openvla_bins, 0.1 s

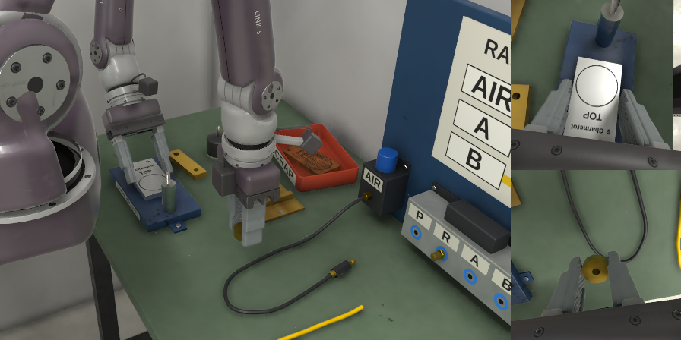R -14 83 875, -4 83 56, 46 51 -73, 30. L -187 4 1079, 29 96 -3, -86 25 -44, 56. Base. Camera 1424, 3 -83 -55

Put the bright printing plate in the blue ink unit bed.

128 128 128 128 128 128 0 128 128 128 128 128 128 125 128 128 128
